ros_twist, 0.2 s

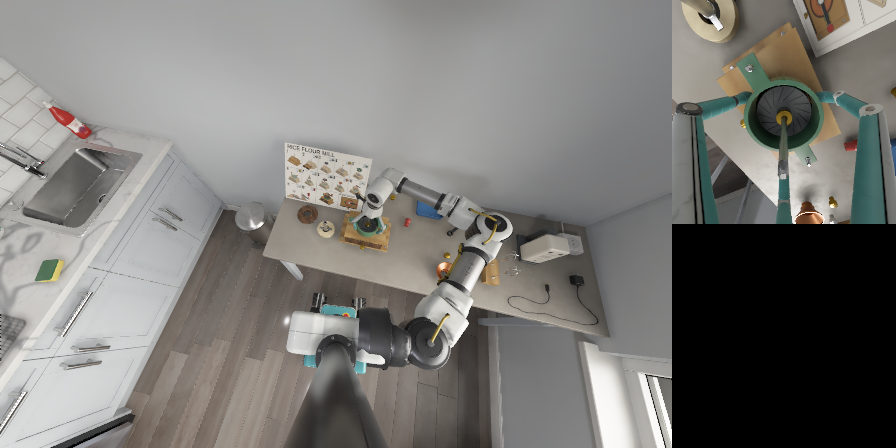R 487 -97 101, 0 1 -100, 40 -92 -1, 104, tips 0 -59 199, 50 30 200, -50 29 199. Base. Camera 43 -1 1073, 40 5 -91, 11 -99 0

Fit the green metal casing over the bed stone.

twist: {linear: {x: -0.002, y: -0.001, z: -0.002}, angular: {x: 0.00, y: 0.00, z: 0.00}}
gripper: {position: 0.104}
thumb: {thumb_x: 0.000, thumb_y: -0.131, thumb_z: 0.009}
index: {index_x: 0.141, index_y: 0.107, index_z: 0.019}
middle: {middle_x: -0.136, middle_y: 0.099, middle_z: 0.020}
cmd_vel: {linear: {x: 0.000, y: 0.000}, angular: {z: 0.00}}
